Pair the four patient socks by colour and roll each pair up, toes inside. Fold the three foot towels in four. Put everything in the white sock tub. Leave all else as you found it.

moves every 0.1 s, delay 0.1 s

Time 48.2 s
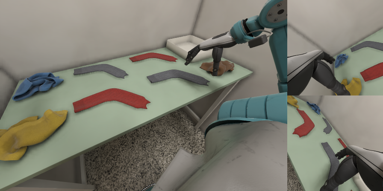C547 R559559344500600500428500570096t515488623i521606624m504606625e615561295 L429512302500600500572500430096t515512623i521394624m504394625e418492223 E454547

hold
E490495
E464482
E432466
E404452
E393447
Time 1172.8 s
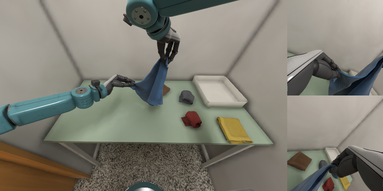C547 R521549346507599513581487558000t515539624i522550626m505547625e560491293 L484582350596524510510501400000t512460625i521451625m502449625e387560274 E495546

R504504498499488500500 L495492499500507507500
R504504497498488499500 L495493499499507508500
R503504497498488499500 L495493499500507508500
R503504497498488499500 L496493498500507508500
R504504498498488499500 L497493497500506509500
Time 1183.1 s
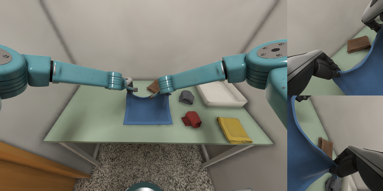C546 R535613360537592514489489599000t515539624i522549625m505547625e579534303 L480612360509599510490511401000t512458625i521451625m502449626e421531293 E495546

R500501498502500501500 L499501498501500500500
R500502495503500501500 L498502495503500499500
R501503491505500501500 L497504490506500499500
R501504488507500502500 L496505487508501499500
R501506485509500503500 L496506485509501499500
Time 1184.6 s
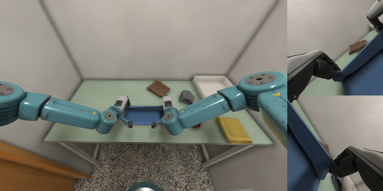C546 R535622342527584548491453588000t515539625i522549625m505547625e586553300 L477622341514588546491548413000t513458625i522450625m502448626e407551288 E495546

R501506492504499501500e504514495 L499506492504500500500e495517494
R501503496e502508497 L499503496
hold
hold
hold
R500502498 L500502499
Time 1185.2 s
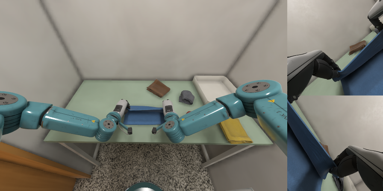C547 R533623342525582552490448585000t515539625i522549625m505547625e586558302 L475622341514585550491552415000t513458625i522450625m502448626e403556288 E495546

R500504496501500501500 L500504497501500500500
R500506494502500502500 L500508494502500500500
R500508492503499502500e503513494 L500509492503499500500
R500510490504499502500e505519491 L500511489504499500500
R501511489504499502500e506522489 L500511488504500500500
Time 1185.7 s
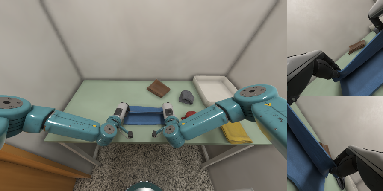C546 R535627336523580555492446584000t515539625i522549625m505547625e588563297 L477627335514584553491554416000t513458625i522450625m502448626e406561285 E495546

R500512488504499502500e507522488 L500513488504500500500e499519493
R500511488504499502500e507521487 L500512489504500500500e497522489
R500511489503498502500e505518488 L500511490503500500500e498520490
R500509490503498502500e504515490 L500510491503500500500e501514494
R500507493e503512492 L500508493503500499500e503509497
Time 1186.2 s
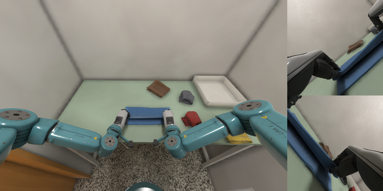C546 R535633331519578560492440580000t515539625i522549625m505547625e590574291 L477633330514580558491559420000t513458625i522450625m502448626e405570281 E495546

R500505496502500501500e502509493 L501506495e502506498
R500503498 L500503497
hold
hold
hold
R500500499 L500500499
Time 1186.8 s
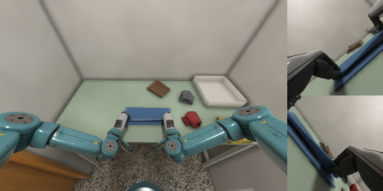C546 R535635329518576562492438578000t515539625i522549625m505547625e591578289 L477635328515579560492561421000t513458625i522450625m502448626e406573280 E495546

R500500498e504505495 L500500498501500500500
R501500496501499500500e506507493 L499500496
R501501495e505507493 L499500495502500500500
R500501496 L499500496
R500500498501500500500 L500500497
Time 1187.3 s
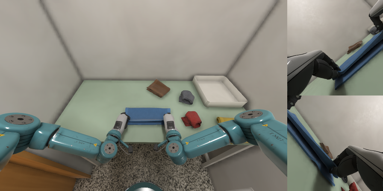C547 R533633330517576563491438578000t515539625i522549625m505547625e591578290 L475633329515578561492563423000t513458625i522450625m502448626e404572282 E495546

hold
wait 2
Rt504529486i497482491m500492495 Lt506469485i497518491m503510494
Rt502515493i499495497m499502498 Lt504486493i498505496m503501497
Rt500497499i499512501m499514500 Lt503505499i499490500m502492499
Rt500490500i500516501m499514500 Lt503513500i500484501m501488500
